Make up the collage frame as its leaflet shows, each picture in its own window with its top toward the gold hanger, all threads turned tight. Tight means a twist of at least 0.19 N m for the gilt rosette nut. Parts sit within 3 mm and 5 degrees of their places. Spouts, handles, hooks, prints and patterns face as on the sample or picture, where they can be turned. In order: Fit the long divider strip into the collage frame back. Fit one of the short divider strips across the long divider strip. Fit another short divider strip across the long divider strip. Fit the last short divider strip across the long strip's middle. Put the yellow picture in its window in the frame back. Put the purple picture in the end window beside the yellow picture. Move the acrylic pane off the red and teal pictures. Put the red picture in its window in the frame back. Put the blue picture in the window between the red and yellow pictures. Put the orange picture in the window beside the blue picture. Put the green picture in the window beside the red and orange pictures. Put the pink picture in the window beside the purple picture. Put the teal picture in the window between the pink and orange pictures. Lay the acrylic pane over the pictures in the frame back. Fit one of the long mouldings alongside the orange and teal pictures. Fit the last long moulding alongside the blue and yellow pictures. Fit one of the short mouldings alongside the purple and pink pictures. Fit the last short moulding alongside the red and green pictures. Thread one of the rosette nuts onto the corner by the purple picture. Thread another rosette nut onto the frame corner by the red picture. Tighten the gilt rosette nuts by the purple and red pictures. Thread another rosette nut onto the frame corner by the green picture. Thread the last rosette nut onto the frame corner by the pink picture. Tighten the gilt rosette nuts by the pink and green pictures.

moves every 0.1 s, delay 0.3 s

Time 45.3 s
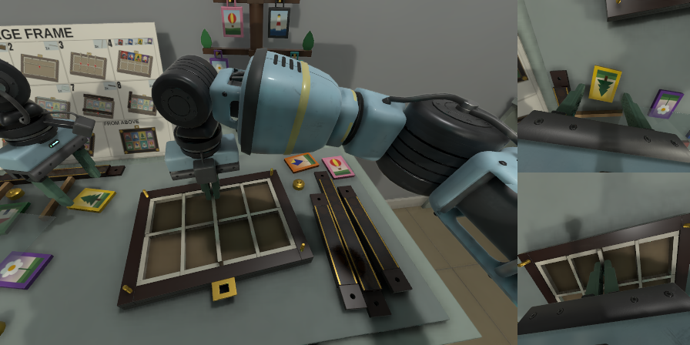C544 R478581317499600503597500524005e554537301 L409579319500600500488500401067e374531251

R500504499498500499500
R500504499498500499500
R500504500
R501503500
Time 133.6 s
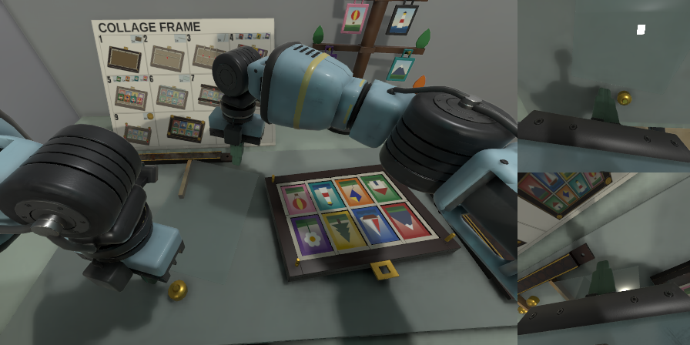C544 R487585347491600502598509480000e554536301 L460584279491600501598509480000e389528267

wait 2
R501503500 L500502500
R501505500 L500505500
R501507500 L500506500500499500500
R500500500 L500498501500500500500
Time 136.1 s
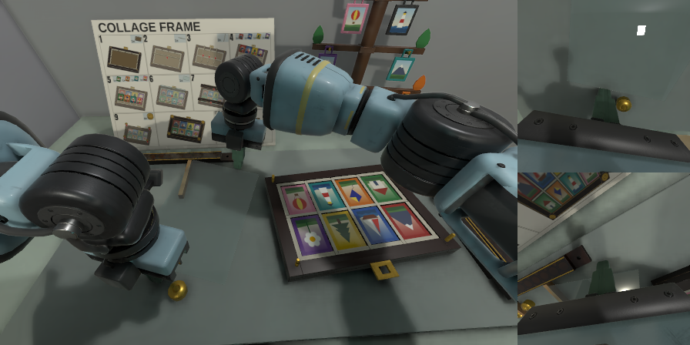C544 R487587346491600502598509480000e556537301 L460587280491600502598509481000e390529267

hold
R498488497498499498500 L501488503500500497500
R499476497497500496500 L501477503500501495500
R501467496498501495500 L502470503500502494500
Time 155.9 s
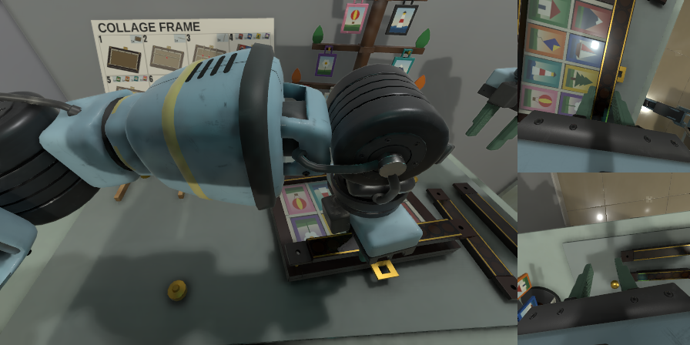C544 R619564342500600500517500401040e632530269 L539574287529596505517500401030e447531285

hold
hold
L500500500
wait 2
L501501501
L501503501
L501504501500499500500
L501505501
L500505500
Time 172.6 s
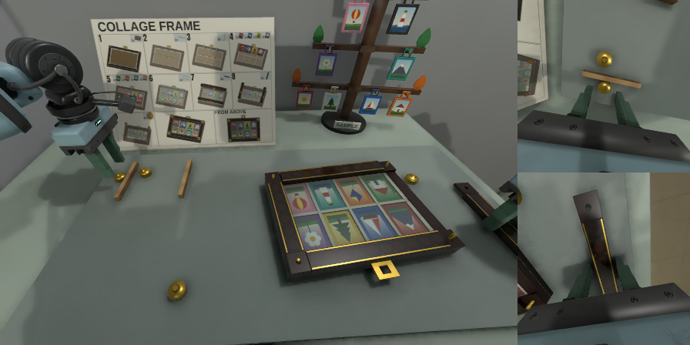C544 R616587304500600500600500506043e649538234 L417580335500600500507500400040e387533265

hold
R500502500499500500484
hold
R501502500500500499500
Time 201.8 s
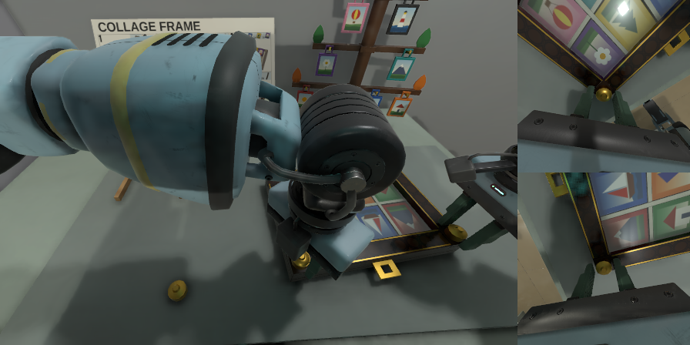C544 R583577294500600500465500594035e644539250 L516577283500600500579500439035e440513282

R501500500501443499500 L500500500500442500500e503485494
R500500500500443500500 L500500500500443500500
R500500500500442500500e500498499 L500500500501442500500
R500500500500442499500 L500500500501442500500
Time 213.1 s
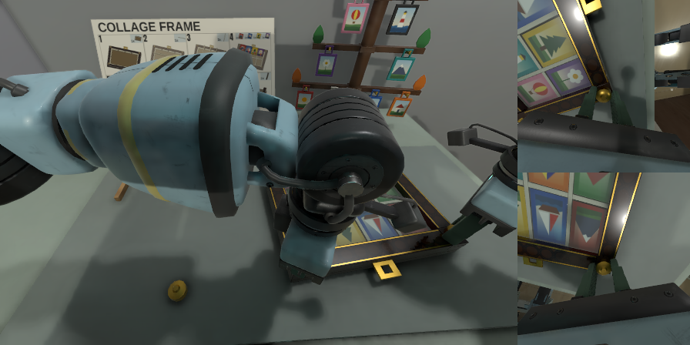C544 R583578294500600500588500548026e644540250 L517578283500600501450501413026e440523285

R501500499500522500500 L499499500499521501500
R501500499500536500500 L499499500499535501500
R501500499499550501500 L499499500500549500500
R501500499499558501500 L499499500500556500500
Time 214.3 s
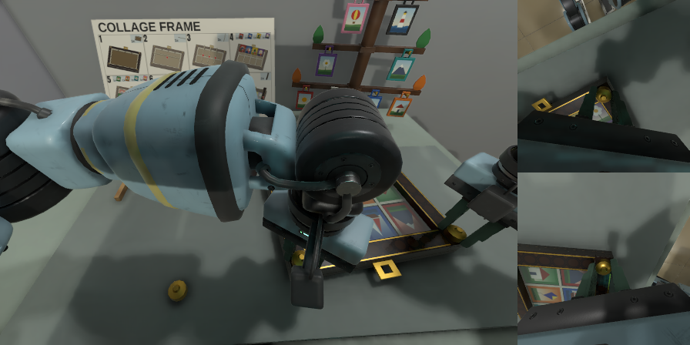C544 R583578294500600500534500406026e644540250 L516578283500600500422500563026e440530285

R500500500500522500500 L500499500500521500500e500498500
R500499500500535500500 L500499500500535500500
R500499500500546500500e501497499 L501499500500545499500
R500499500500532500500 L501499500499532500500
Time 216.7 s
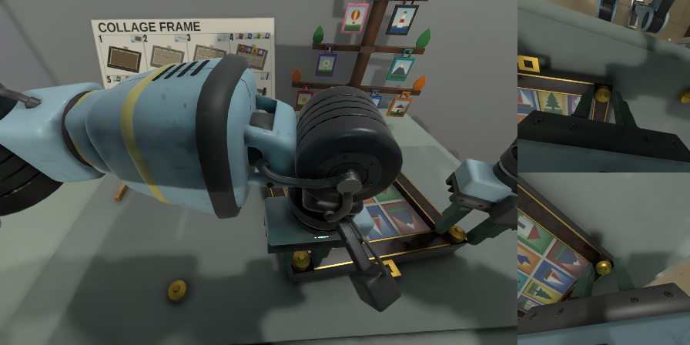C544 R583578294500600500597500477035e644540250 L517578283500600501405500469034e440526285

R500500500500446499500 L500500500500447500500
R500500500500446500500 L500500501500446501500e499489498
R500500500500446500500e501497499 L500500500500445501500
R500500500500446499500 L500500500501446500500
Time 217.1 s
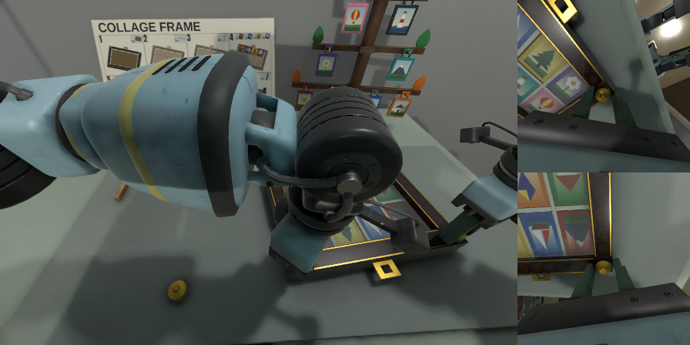C544 R583577294500600500579500562035e644541250 L516578283500600500465500406034e440523285

R500499500501446499500 L500500500501446500500
R500501500500446500500 L500500500500446500500
R501501500500446500500 L500500500500446500500
R500500500500447500500 L500500500500447500500
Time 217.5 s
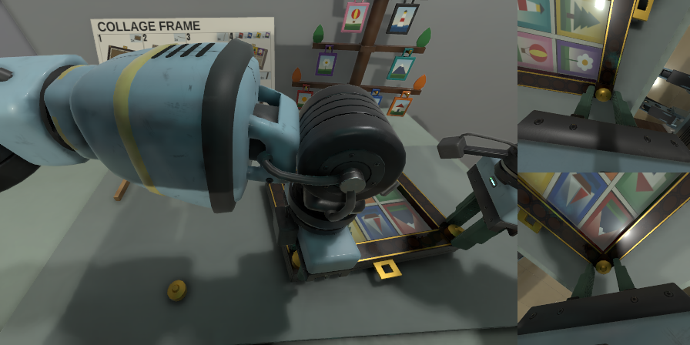C544 R583577294500600500520500598035e644540250 L516577283500600500534500406034e440518283

R500500500500447499500 L500500500500447501500e503487496
R500500500500445499500 L500500500500445501500
R500500500500446500500e500497500 L500500500501446500500
R500500500500446500500 L500499500501446500500
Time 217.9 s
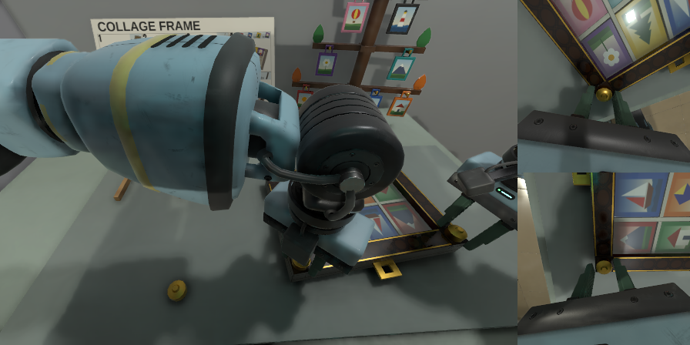C544 R583577294500600500443500582035e644540250 L517577283500600500591500460034e441514282

R500499500500446500500 L500500500500446500500
R500500500500450500486 L500500500500450500487
R500500500500469500500 L500500500500469501500
hold
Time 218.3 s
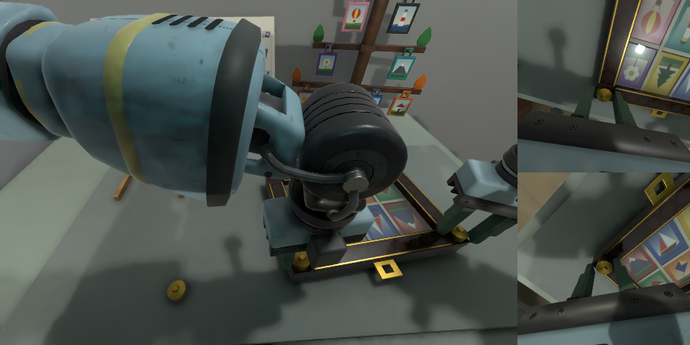C544 R583577294500600499400500506032e644540250 L517577283500600500588500547033e441508280

hold
R501500500501500500493 L499500499500500500500
R501500500500500500504 L499500499500500500493
L500500499500500500504
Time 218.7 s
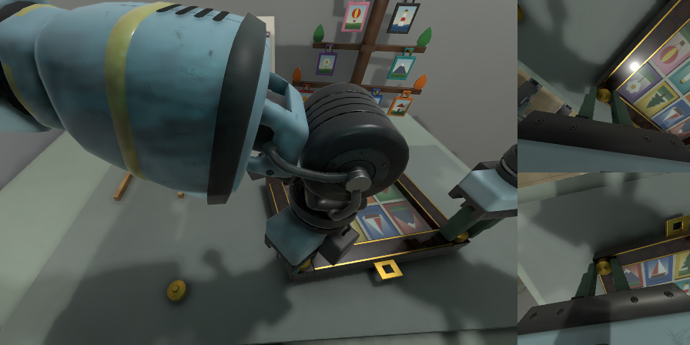C544 R583577294499600499401499487026e644540250 L517577283500600500578500562025e442506279

R501500500500501499500
hold
hold
hold
R501500500500522500500 L500500499500523500500e499504502
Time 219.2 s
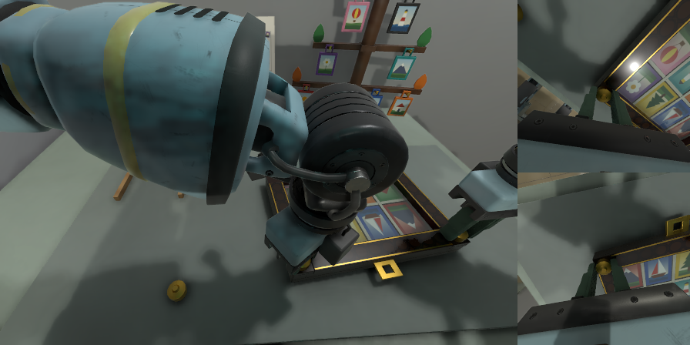C544 R583577294499600500401499488026e644540250 L517577283500600500578500563025e442506279

R501500500500545500500 L500500499499546500500
R501500500500554500500 L499500499499555500500
R501500500500554500500 L499500499499555500500
R501500500500555500500 L499500499499556500500e499512504
R501500500500553500500 L499500499499553500500
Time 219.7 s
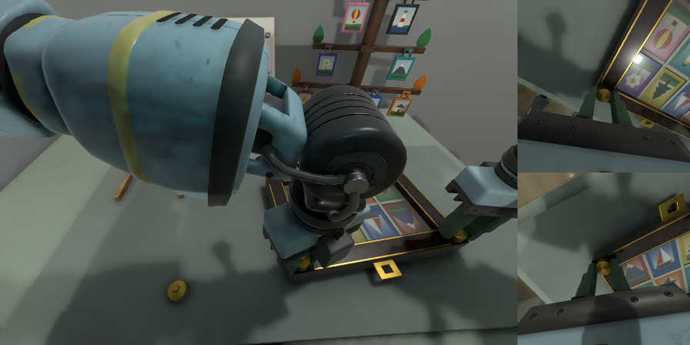C544 R583577294500600500404500529026e644540250 L517578284500600500597500525025e441510281

R501500500500540500500 L499500499500540500500
R501500500500527500500 L499500499500527500500
R501500500500520500500 L499500499499520500500
R501500500500518500500 L499500499499519500500
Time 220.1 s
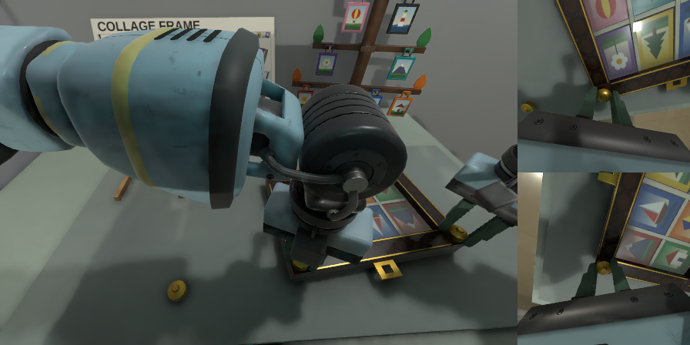C544 R583577294500600500451500587026e644540250 L517577283500600500587500450025e441515282

R501500500500518500500 L499500499499519500500
R501500500500521500500e501496498 L499500499499521500500
R501500500500534500500 L499500499499534500500
R501500500500547500500 L499500499499547500500
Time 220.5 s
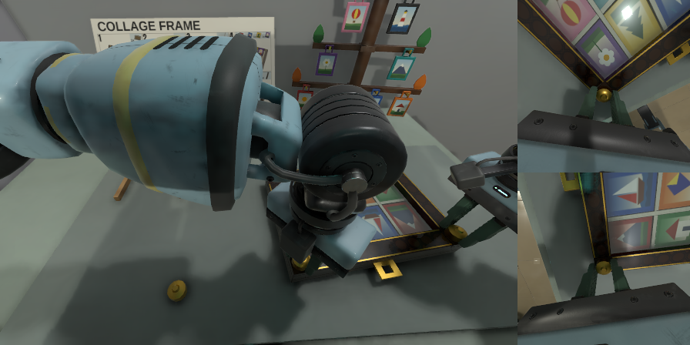C544 R583577294500600500478500598026e644541250 L517577283500600500568500426025e441517283

R501500500500553500500 L499500499499554500500e499507502
R501500499500554500500 L499500500499555500500
R501500499500555500500 L499499500499556500500
R501500499500555500500 L499499500499556500500
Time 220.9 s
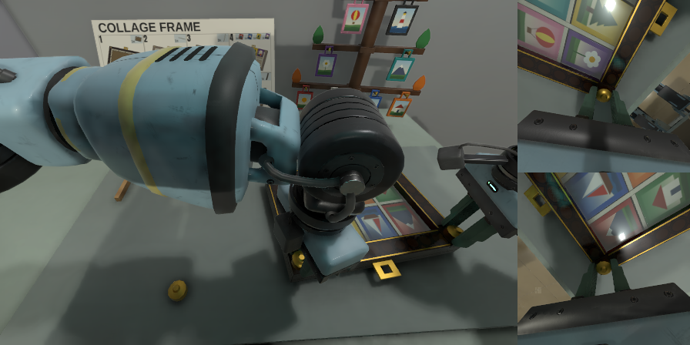C544 R583578294500600500533501595026e644540250 L517578283500600500519500402025e440520284

R501500499500555500500 L499499500499555500500
R501500500500552500500e501497499 L499499500499552500500
R500500500500486500500 L500500500500486500500
hold
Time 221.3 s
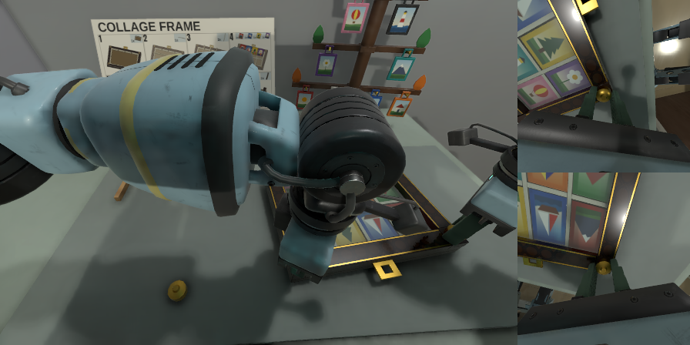C544 R583578294500600500591500542026e644541250 L517578283500600500441500420025e440524285

hold
hold
hold
R500500500500516500500 L501500499500517500500
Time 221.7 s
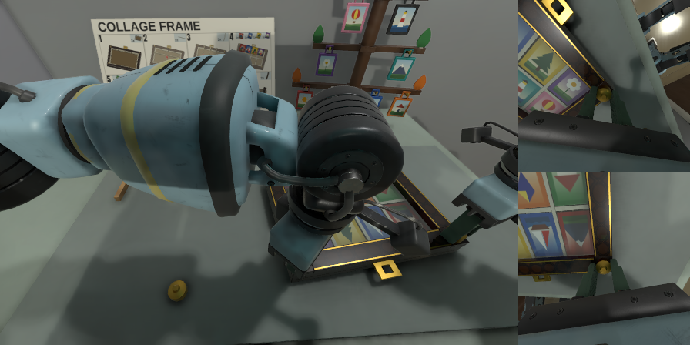C544 R583577294500600500590500543025e644540250 L517578283500600500442500418025e440524285

R500500500500530500500 L501500499500530500500
R500500500500524500500 L501500499500523500500
L501500499500509500500
hold
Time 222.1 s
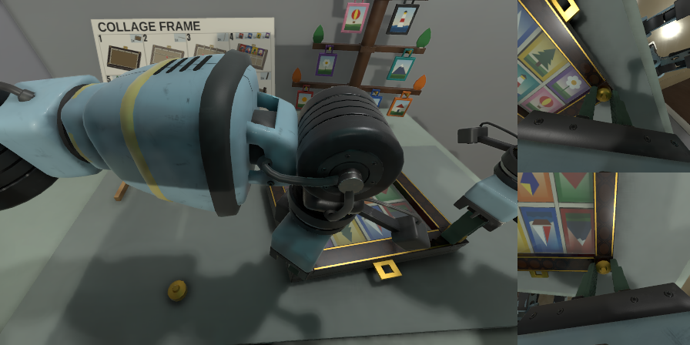C544 R583577294500600500596500529025e644540250 L517578283500600500430500428025e440525285

hold
R500500500500501500510 L501500499500509500492e499499500
L501500499500516500500
L501500499500512500500
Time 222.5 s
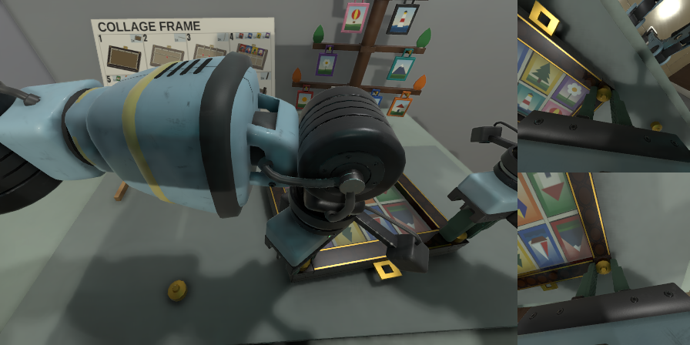C544 R583577294500600500599500516025e644540250 L517578283499600500422500438025e440525285

hold
hold
hold
hold
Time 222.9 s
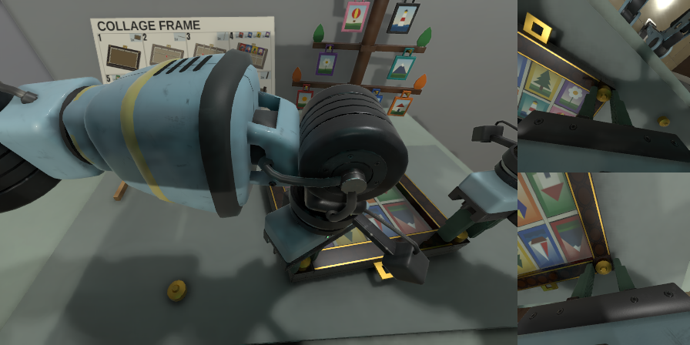C544 R583577294500600500599500516035e644540250 L517577283499600501414500449024e441525285

L500500499500502500512
hold
hold
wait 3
R500492500 L499494501500500500503
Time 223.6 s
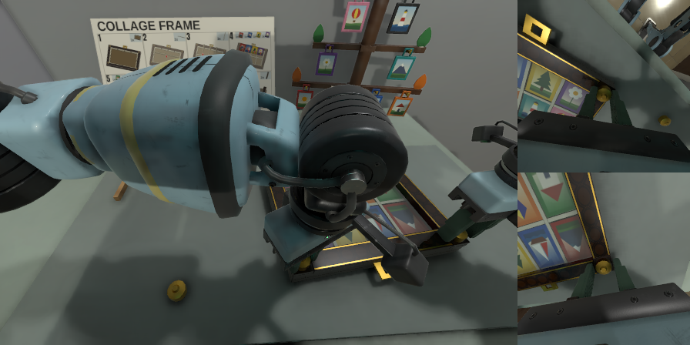C544 R583577294500600500599500516035e644540250 L517577283499600501413500450036e440525285

R498478500 L498482502500499500500
R485475502500496500504 L487478509500494500500
R463483504500490500500 L470486521500487499500
R445493507500486500500 L456495531500481499500
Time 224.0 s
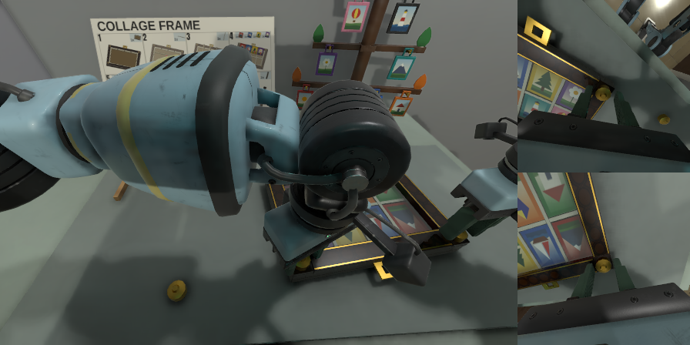C544 R583573294500600500599500516035e643539251 L516574283499600501413500450039e440523284

R437498508500484500500e462495555 L451499533500479500500e456499494
R436500507500483501500e458483550 L452500533500478500500e459500490
R436499506500482501500e456478544 L452500533500478500500e461501490
R435500506500482501500e450483542 L450500534500478500500
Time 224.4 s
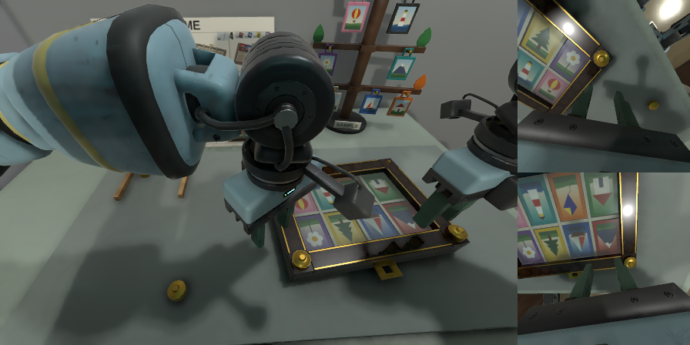C544 R563568296500600500594500534039e631539272 L500570294500600501429500430039e424522282

R436500507500483500500e445491539 L451500534500478500500
R437501506500483500500e442496534 L452500533500478500500
R437500503500482501500e441498528 L452499533500478501500
R439500495500482501500e443496521 L451499533500478501500
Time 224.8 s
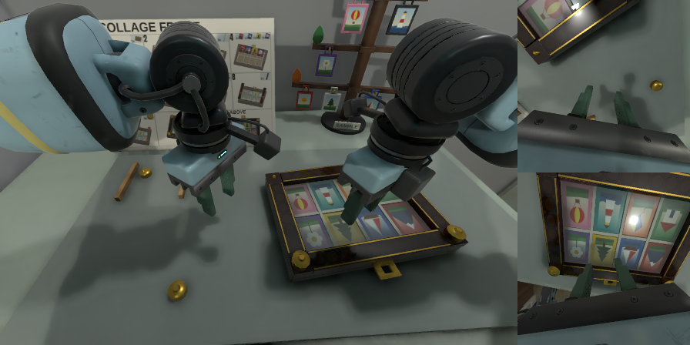C544 R535568299501600500582500557039e609532290 L478570309500600500456500410039e408524277

R441500485501483501500 L451500533500478500500
R443500476501483501500 L451500534501478500500
R444500470500483501500 L451500534501479500500
R445500467500482501500 L454501532501480500500
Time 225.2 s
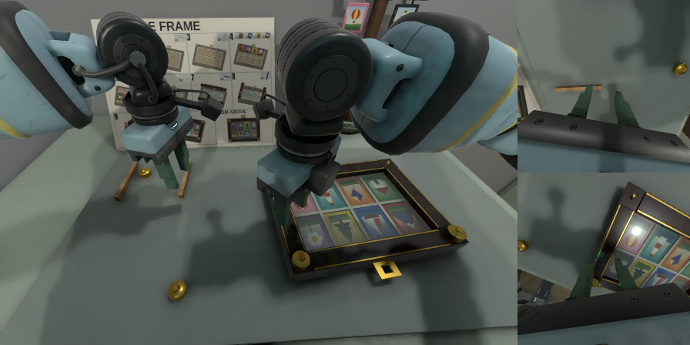C544 R505569295501600500561500579039e583531300 L453571325500600500492500400039e399525273

R445500466500482501500 L457505530500480500500
R448503468500484500500 L468514522500485501500
R453508471500485500500e450498491 L485524511
R467517479500489501500 L497524503501499500500
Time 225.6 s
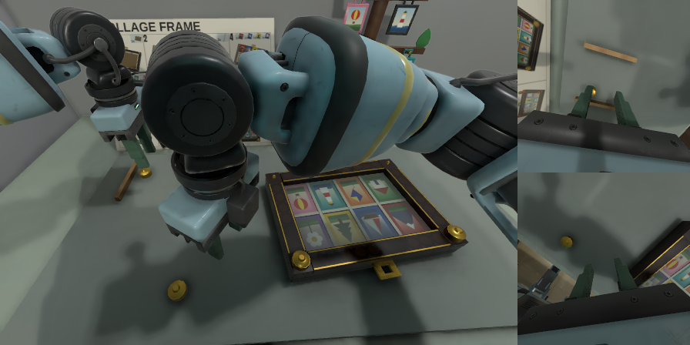C544 R481569281500600500538500592039e557530301 L433572338501600500522500403039e396526271

R485527490500495501500 L501512500501500500500
R497527498
R501514500
hold
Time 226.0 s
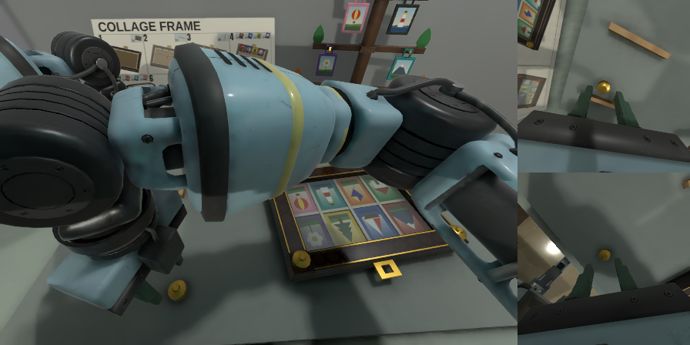C544 R470578273501600500526500597039e542532298 L431580339500600500525500403039e395530271

hold
hold
R503510502
R506518503
R505518502
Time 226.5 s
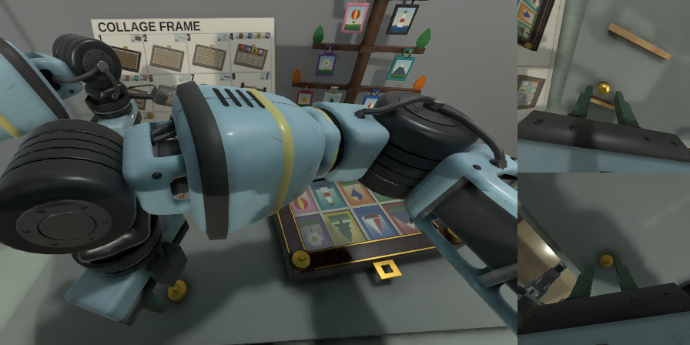C544 R470579273500600500526500596039e542534298 L431579339500600500525500403039e395530271

R501512501
R500509500
R500508500
hold
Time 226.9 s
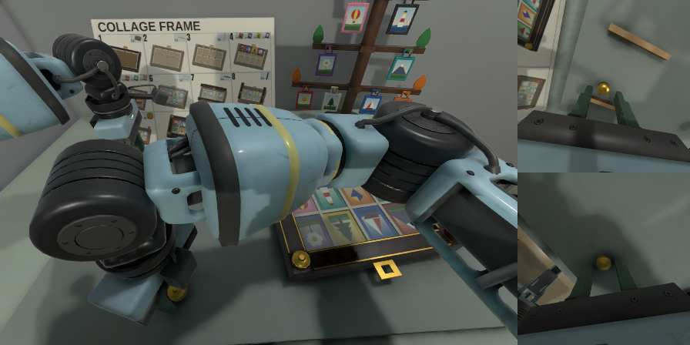C544 R472586274500600500526500596039e544538299 L431579339500600500525500403039e395530271

R500503500500500500482
R500502500
hold
hold
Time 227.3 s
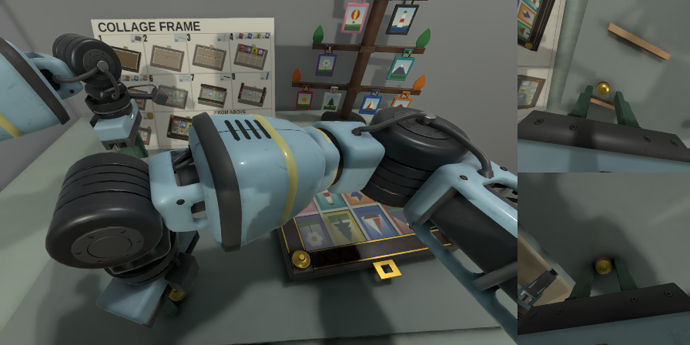C544 R472588274500600500526500596039e544539299 L431579339500600500525501403039e395530272

hold
R500502500500500500493
R500502500500500500504
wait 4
R500487500
R501471501
R505460504500497500500e505476500
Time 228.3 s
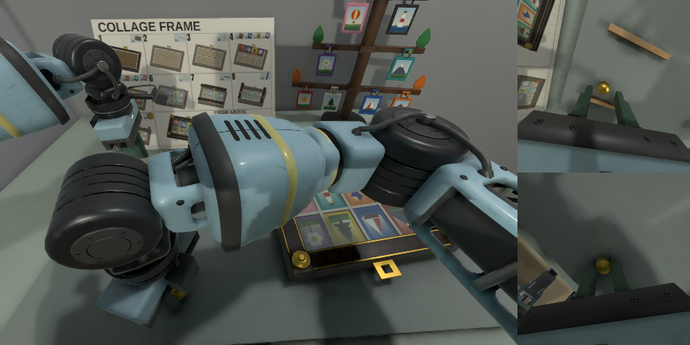C544 R472587274500600500526499596026e544539299 L431579339500600500525500403039e395530271

R512459508500492500500
R527469517500482500500
R540485524500474500500e545487506
R548495530500469500500e555492505
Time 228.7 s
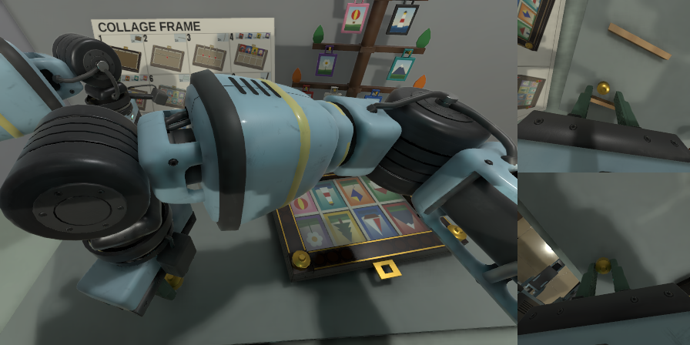C544 R474573276500600501521499598026e547531299 L431580339500600501525501403039e395530272

R551498532501466499500e554501502
R553500533501465499500e554509499
R553501533501464499500e555500494
R553501533501464499500e553498490
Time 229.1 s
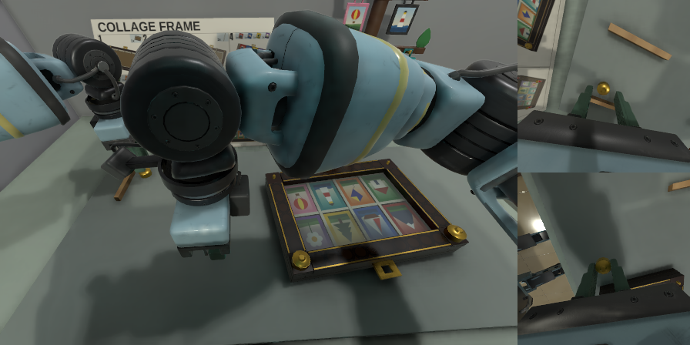C544 R496568290500600500471500596026e568529301 L431579339500600501525501403039e395530271

R552499532501465499500e550501487
R553500533501465499500
R552501533501465499500
R553501533500464499500
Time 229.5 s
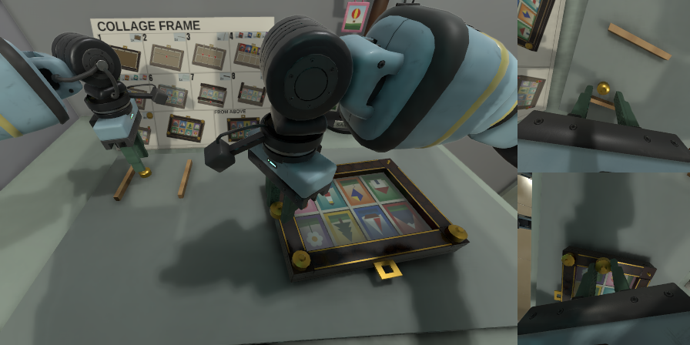C544 R516568302500600500431500572026e591530298 L432579339500600501525501403039e395530271

R553500532500464499500
R552500532501465499500
R553500532501465499500e526502483
R553500532501465499500e524500483
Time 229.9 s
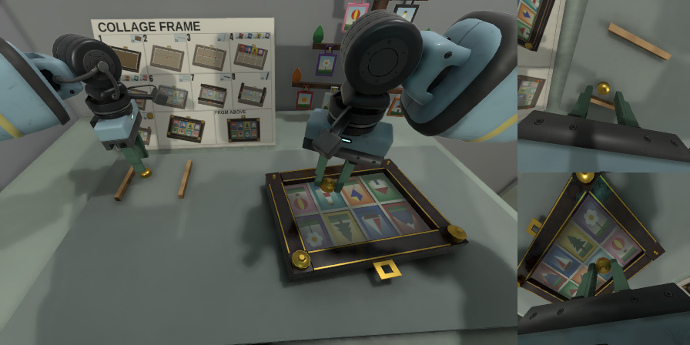C544 R538569317500600499404500528026e608534291 L431580339500600500525500403039e395530271

R552500532501465499500e517501487
R551502531500465499500e513502489
R547504529500468499500
R531514519500479499500
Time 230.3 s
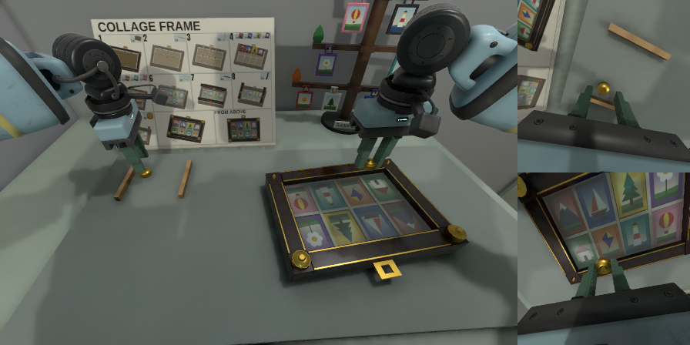C544 R561568331500600500403500477026e618535284 L431579339500600500525500403039e395530271

R513521509501489500500
R503516502
hold
R499500500
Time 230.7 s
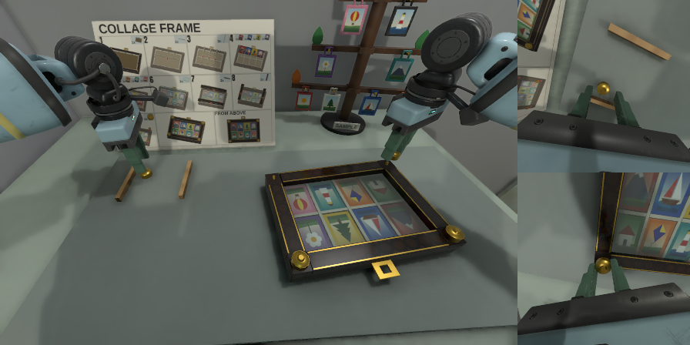C544 R575575340500600500416500446026e621538281 L431580339500600500525500403039e395531272

hold
hold
hold
hold
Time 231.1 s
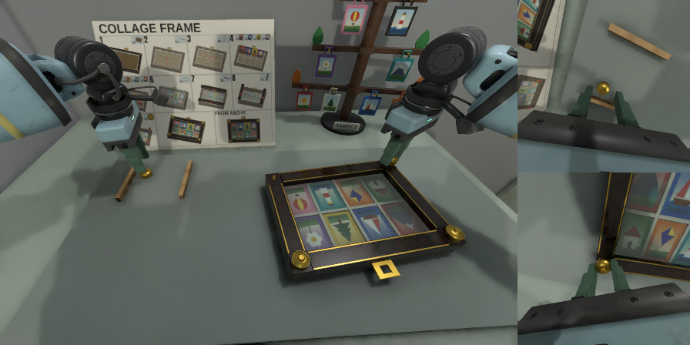C544 R575576340500600501416500446026e622539281 L431580339500600500525500403039e395531272

hold
R499501500
R498502500500499500500
R498503501
R499504501
R500505500
R500505499
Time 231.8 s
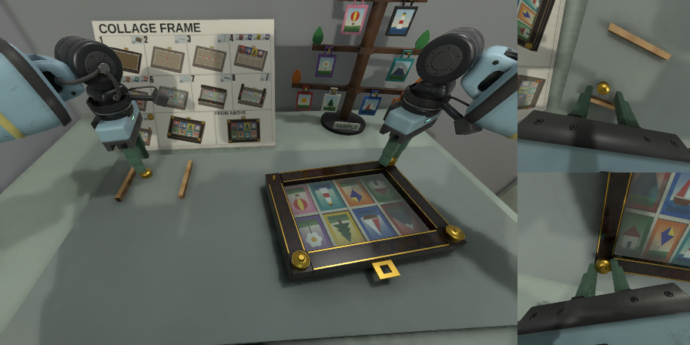C544 R574577340500600501417500445026e621539282 L431580339500600500525500403039e395531272

R500504499
R500500500
hold
hold
hold
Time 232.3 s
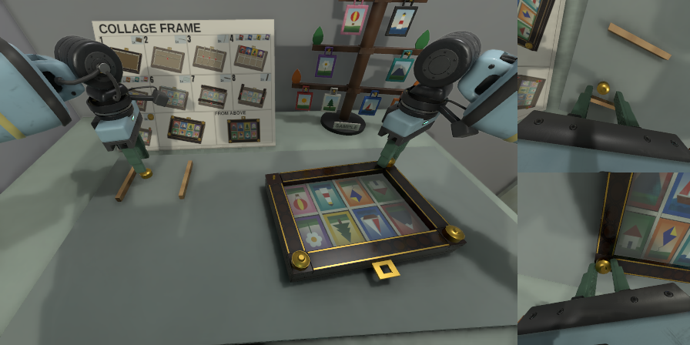C544 R574578340500600501417500445026e622540281 L431580339500600500525500403039e395531272

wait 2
R500500499 L498510500
L496519499
L497519499
L499512499
L501508500
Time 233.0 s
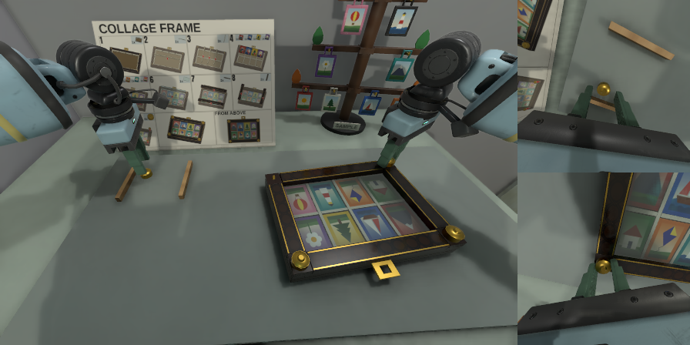C544 R574578340500600501417500445026e622540281 L431584339500600500525500403039e395533271

L500507500
L500505500
hold
hold
